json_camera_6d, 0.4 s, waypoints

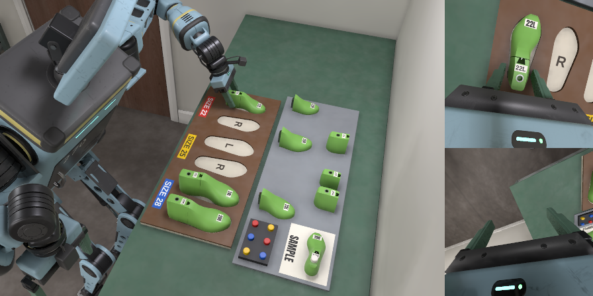R -300 241 859, 0 67 74, 47 -66 59, 110. L 41 -176 1585, 39 69 61, -29 72 -63, 53. Base. Camera 1099, 0 -67 -74
{"right": {"position": [-0.300, 0.241, 0.859], "rotation": [-0.884, -0.347, 0.313, 0.467, -0.659, 0.590], "gripper": 0.110}, "left": {"position": [0.041, -0.176, 1.585], "rotation": [0.874, -0.067, -0.482, -0.294, 0.717, -0.633], "gripper": 0.053}, "base": [0.000, 0.000, 0.000]}

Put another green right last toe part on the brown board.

{"right": {"position": [-0.300, 0.241, 0.859], "rotation": [-0.884, -0.347, 0.313, 0.467, -0.659, 0.590], "gripper": 0.110}, "left": {"position": [0.041, -0.234, 1.520], "rotation": [0.873, -0.068, -0.483, -0.294, 0.717, -0.633], "gripper": 0.053}, "base": [0.000, 0.000, 0.000]}
